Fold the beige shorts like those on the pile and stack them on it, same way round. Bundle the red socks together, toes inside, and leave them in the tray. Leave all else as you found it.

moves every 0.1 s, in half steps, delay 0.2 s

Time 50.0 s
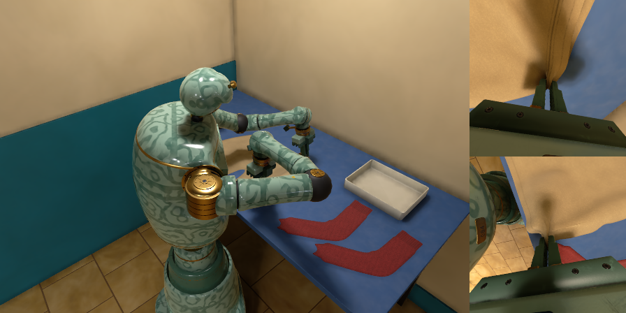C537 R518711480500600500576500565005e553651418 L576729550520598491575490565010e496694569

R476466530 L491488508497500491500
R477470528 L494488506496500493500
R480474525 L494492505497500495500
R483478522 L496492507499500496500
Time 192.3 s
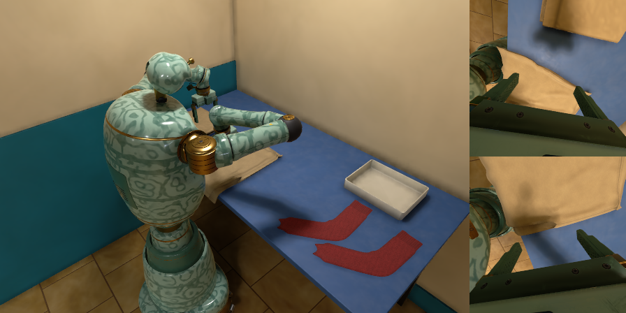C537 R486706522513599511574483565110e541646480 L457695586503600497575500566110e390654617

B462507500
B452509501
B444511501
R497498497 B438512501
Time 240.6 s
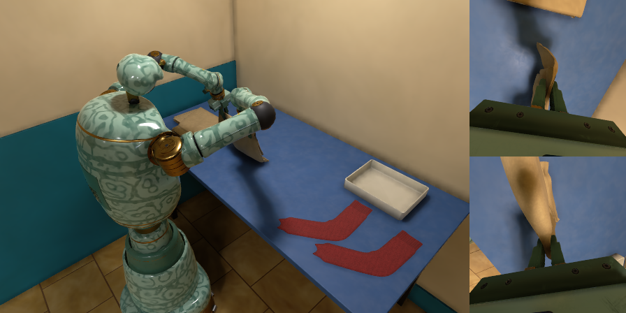C537 R512697551521597515578474557012e518629474 L480698594521596516578474557010e402629605

R467456525501514498500 L487456536506514502500
R465458527500514500500 L484456537506514502500
R463460526502512501500 L482460538503514503500
R461464526502512501500 L481464540503512503500
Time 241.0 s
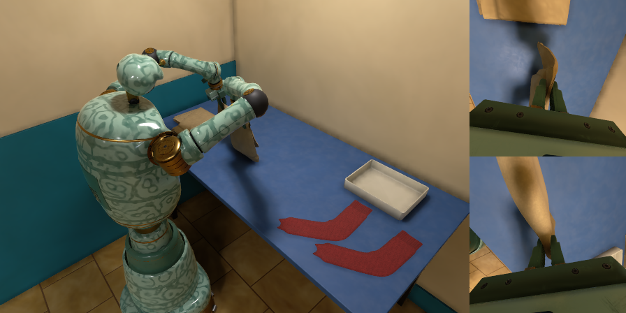C537 R505687557523597512584474548012e510619482 L478687602521596517584473547010e395625607

R460468528500512500500 L480468538504512501500
R463472526500510500500 L480470538504510501500
R465476525500510500500 L481474536504510501500
R468480522500508500500 L484478533504508501500
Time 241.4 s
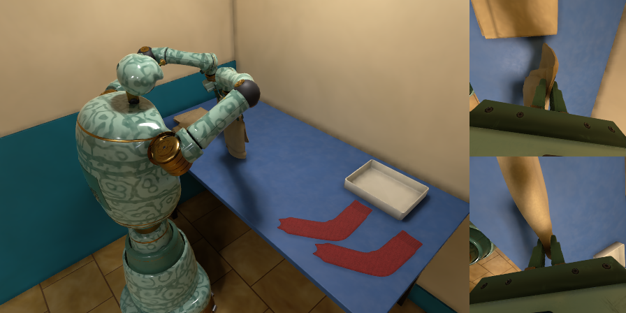C537 R498681562523597511587474541011e506615487 L474681609522596517588473540009e391625608

R471482518500508500500 L487482529504508501500
R478488512 L490486520
R490494505
hold
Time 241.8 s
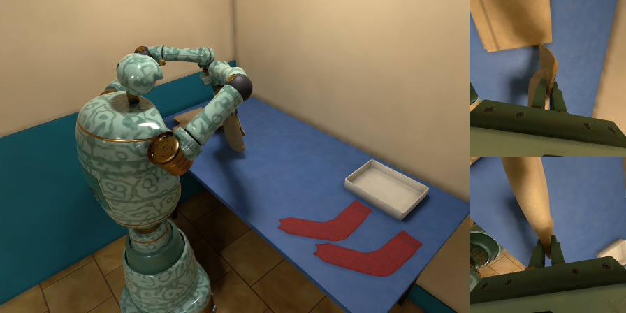C537 R491677567524597509590474536011e499613493 L471677616522596518590473535009e387625610

R501498498
hold
hold
hold
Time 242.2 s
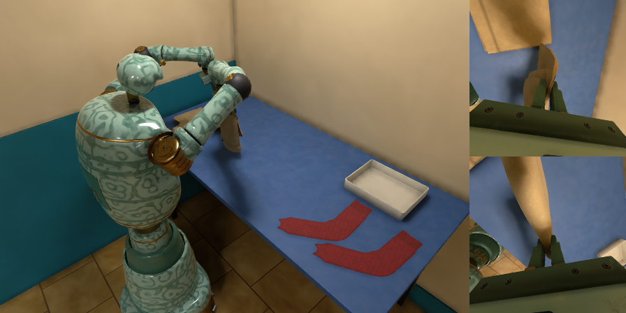C537 R491677567524597509590474536011e498612494 L471677617522596518590473535009e387624610

hold
hold
hold
hold
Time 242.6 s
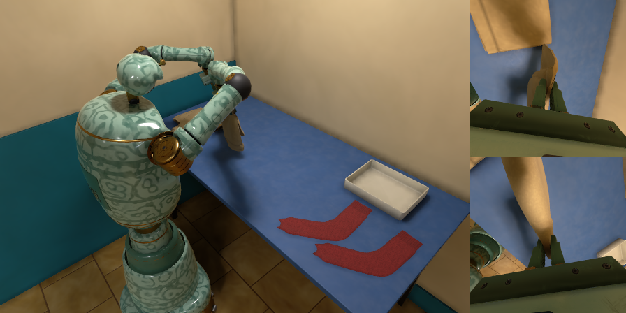C537 R491677567524597509590474536011e498612494 L471677617522596518590473535009e387624610

hold
hold
hold
hold
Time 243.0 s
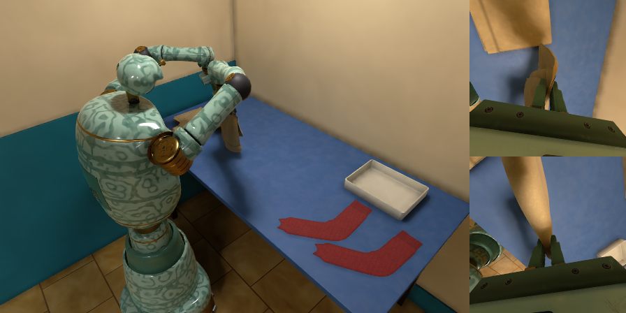C537 R491677567524597509590474536011e498612494 L471677617522596518590473535009e387624610

hold
hold
hold
hold
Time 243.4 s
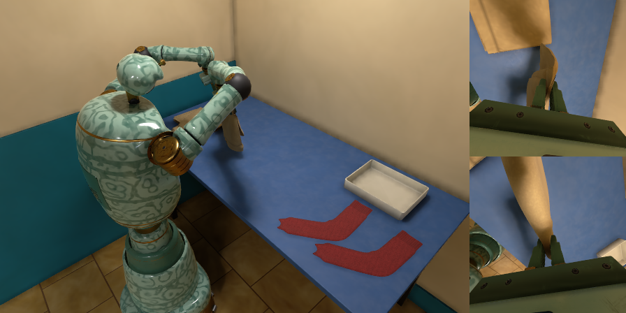C537 R491677567524597509590474536011e498612494 L471677617522596518590473535009e387624610

hold
hold
hold
hold
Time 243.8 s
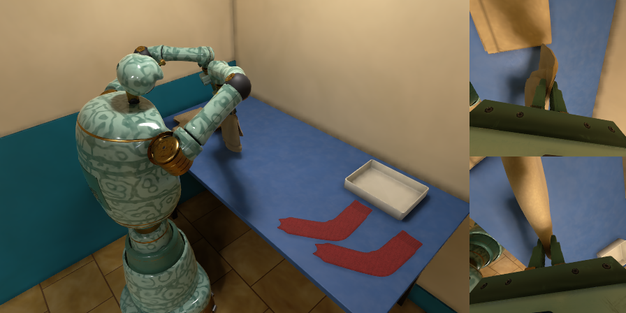C537 R491677567524597509590474536011e498612494 L471677617522596518590473535009e387624610

hold
hold
hold
hold
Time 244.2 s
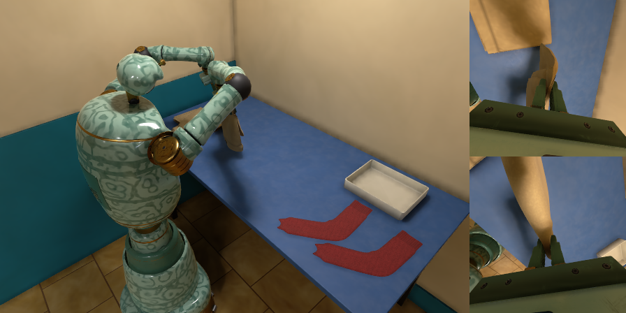C537 R491677567524597509590474536011e498612494 L471677617522596518590473535009e387624610

hold
hold
hold
hold
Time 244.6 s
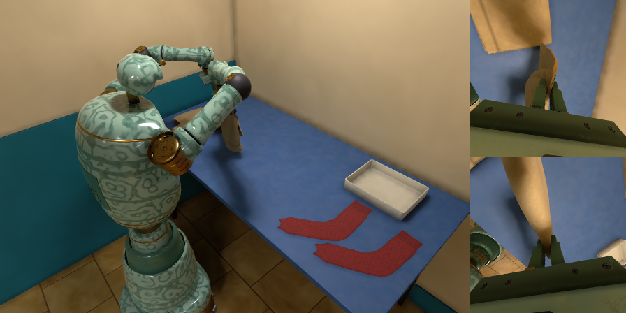C537 R491677567524597509590474536011e498612494 L471677617522596518590473535009e387624610

hold
hold
hold
hold
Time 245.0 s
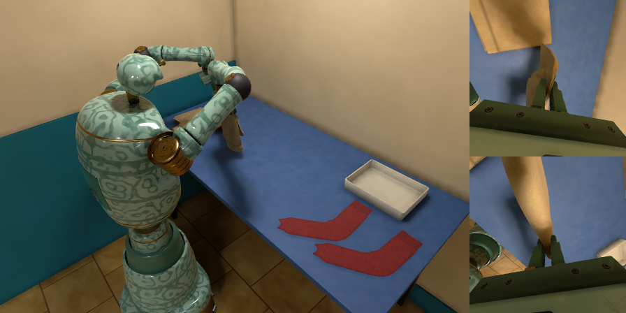C537 R491677567524597509590474536011e498612494 L471677617522596518590473535009e387624610

hold
B499501501
B494503507
B486507516
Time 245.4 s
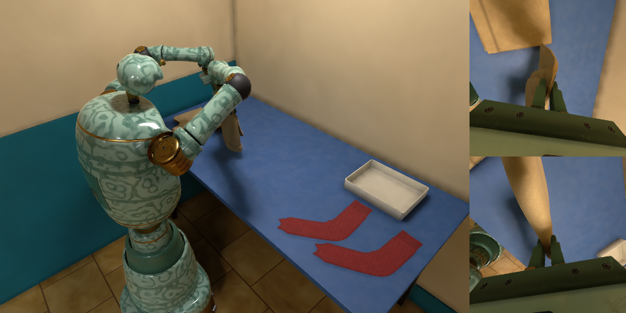C537 R491677567524597509590474536011e498612494 L471677617521596518590473535009e386624610

R494496498501502498500 B476512526
B468517535
R492496498 B461520543
B455522549
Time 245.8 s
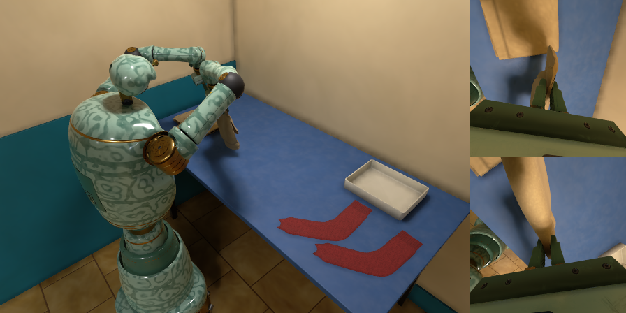C537 R475677571523597511587474541011e487612498 L452677619520596520587474541009e368624606

B451524553
B449525555
B449525555
B451524553
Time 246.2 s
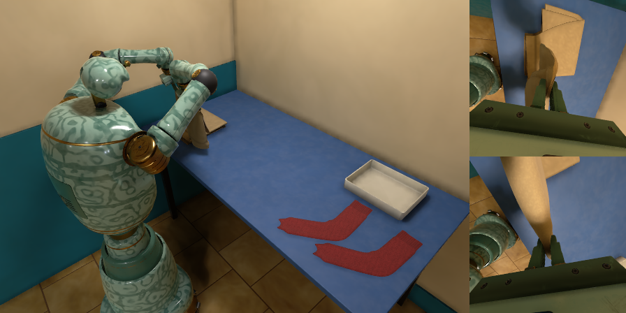C537 R444677576522597514581474552011e469612504 L415677620518596522581473552009e339625599

B455522549
B461519543
B469515534
B477512525
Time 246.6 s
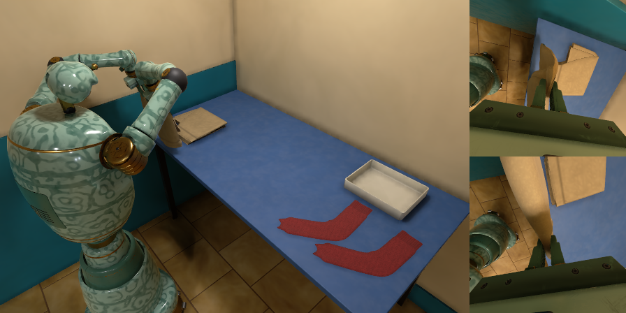C537 R408677576520596517573474564011e443612509 L372677616514596524573473563009e299625582

B486508515
hold
hold
hold
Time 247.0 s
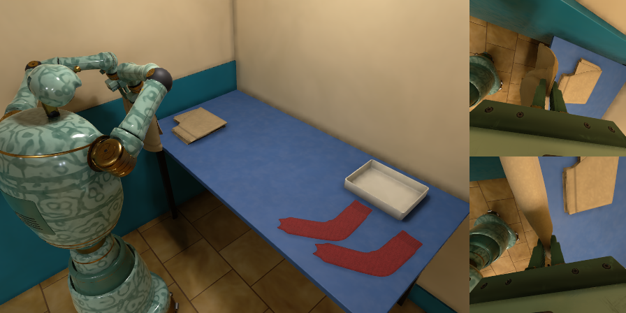C537 R393677574519596518568474568011e429612510 L355677611513596525569473567009e280625572

hold
hold
hold
hold
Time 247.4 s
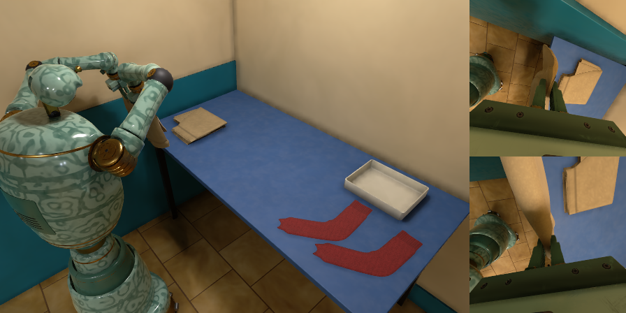C537 R393677574519597518568474568011e429612510 L355677612512596525569473567009e281625572

hold
hold
hold
hold
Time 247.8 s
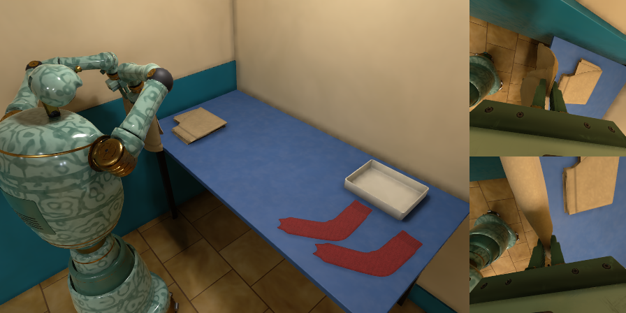C537 R393677574519597518568474568011e429612510 L356677612512596525569473567009e281625572

hold
hold
hold
hold
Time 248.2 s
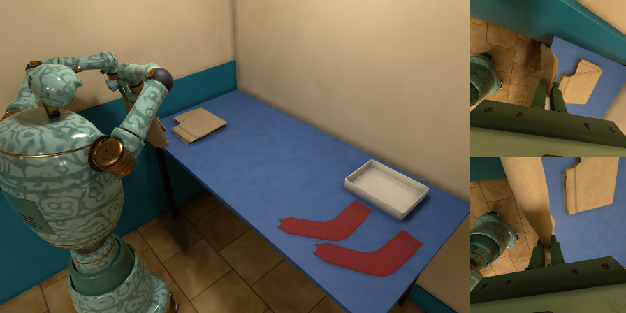C537 R393677574519597518568474568011e429612510 L356677612513596525569473567009e281625572

hold
hold
hold
hold
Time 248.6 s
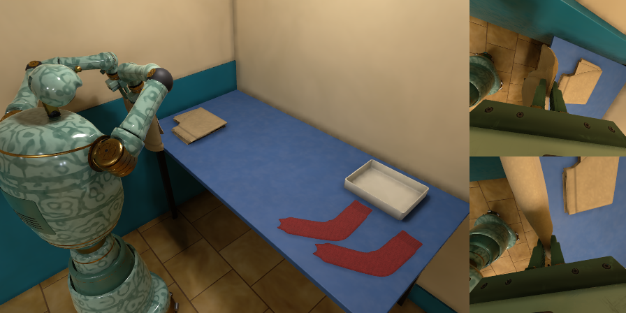C537 R393677574519597518568474568011e429612510 L356677612513596525569473567009e281625572

hold
hold
hold
hold
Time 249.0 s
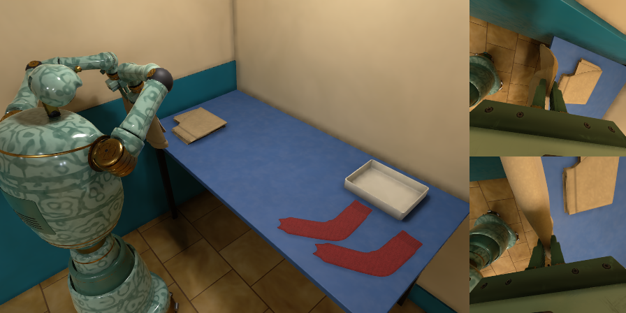C537 R393677574519597518568474568011e429612510 L356677612513596525569473567009e281625572

hold
hold
hold
hold
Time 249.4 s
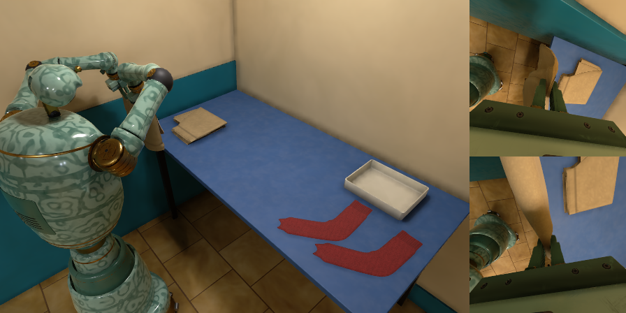C537 R393677574519597518568474568011e429612510 L355677612513596525569473567009e281625572

hold
hold
hold
hold
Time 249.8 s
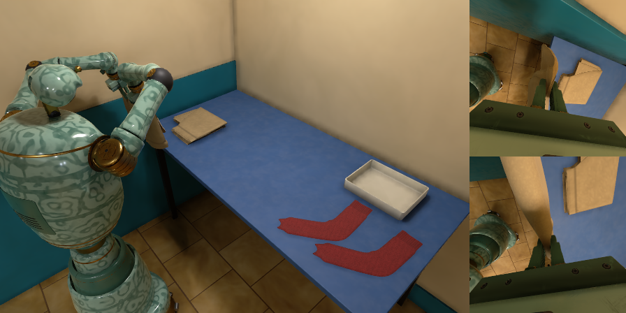C537 R393677574519597518568474568011e429612510 L355677612513596525569473567009e281625572

hold
hold
hold
hold
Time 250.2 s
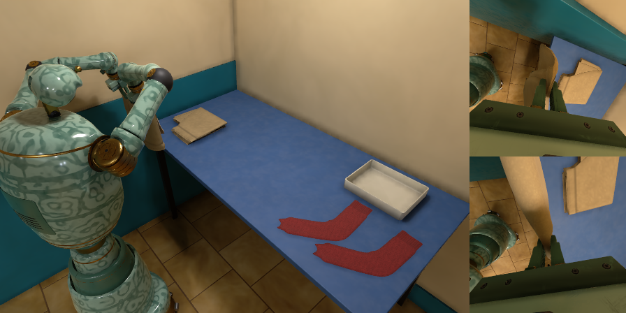C537 R393677574519597518568474568011e429612510 L355677612513596525569473567009e281625572

hold
hold
hold
hold
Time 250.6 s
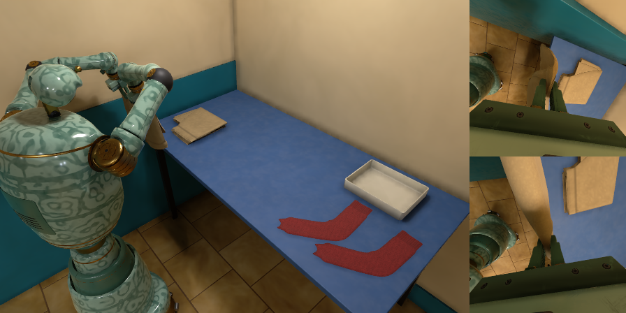C537 R393677574519597518568474568011e429612510 L356677612513596525569473567009e281625572

hold
hold
hold
hold
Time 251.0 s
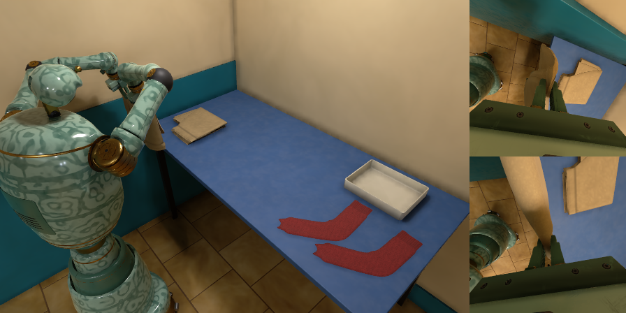C537 R393677574519597518568474568011e429612510 L355677612513596525569473567009e281625572

hold
hold
hold
R497510497 L498508499499500502500
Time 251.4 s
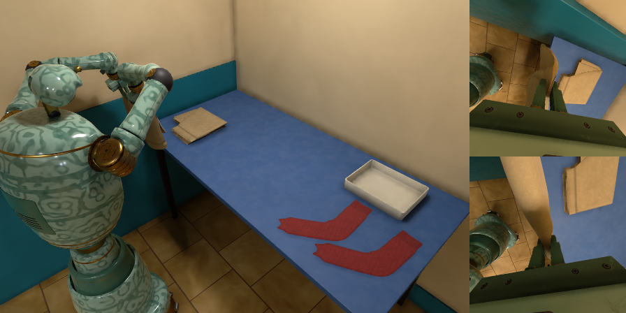C537 R393677574519597518568474568011e429612510 L355677612513596525569473567009e281625572

R495522496498500501500 L496522499
R492532498497500503500 L494532498499500504500
R490536497496502505500 L492536498497500503500
R489540495 L492540498496500505500
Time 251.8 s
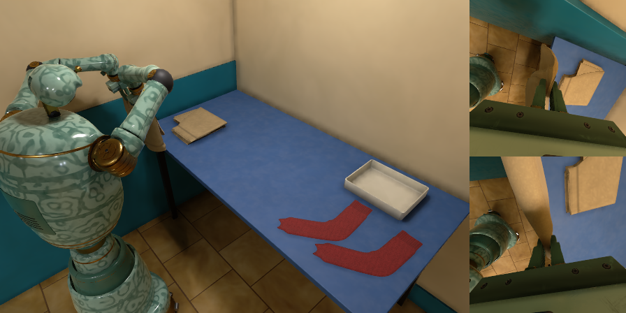C537 R393681574518597517569476568011e430615511 L355681612511596525570475567009e281626572

R489544495497500503500 L492546500498500506500
R489548495496500505500 L492550500498500506500
R489552496496502507500 L492552498496502507500
R489552495496502505500 L492552500496502507500
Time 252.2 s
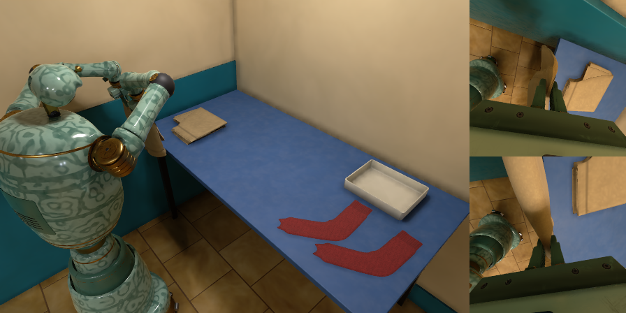C537 R391689573515598515570479568011e429618513 L354689612508597523570478568009e281629573

R489552495494500505500 L492552500496500507500
R487548494496500505500 L490550497498500506500
R489546496496502505500 L492546498498500506500
R489542496496502505500 L492542498498500506500
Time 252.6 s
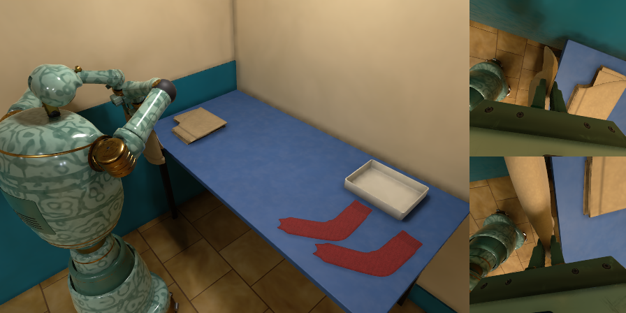C537 R388702573511599511571485568011e429627516 L352702612503598520572485567009e283636575

R490540497 L492538500498500506500
R493534496497500503500 L494534498499500504500e510512503
R493526496 L494526498497500503500e508510502
R497512497 L496514499e506506502
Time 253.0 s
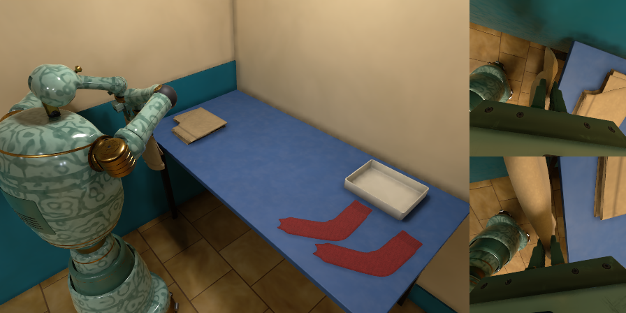C537 R386711572508599508573489568011e429633518 L350711612499598518573488568009e285640576

R499504498 Le502502501
hold
hold
hold
hold
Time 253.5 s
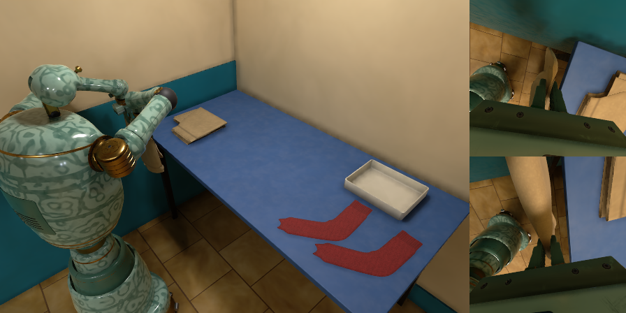C537 R386713572508599507573489568011e428635519 L350713612498599517573490568009e286641576

R500496500
hold
hold
hold
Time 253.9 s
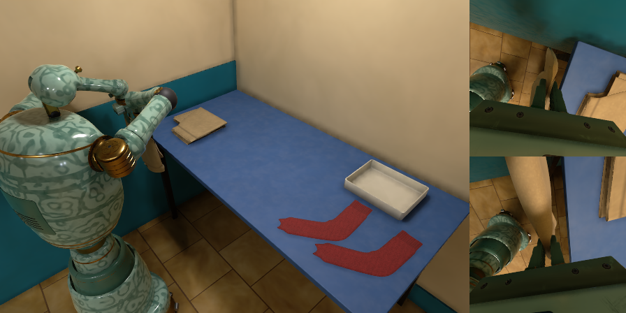C537 R386713572508599507573489568011e428635519 L350713612498599517573490568009e286641576

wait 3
B502499500
B504498500
R501498498499500502500 B506497500
B508497500
B509496500
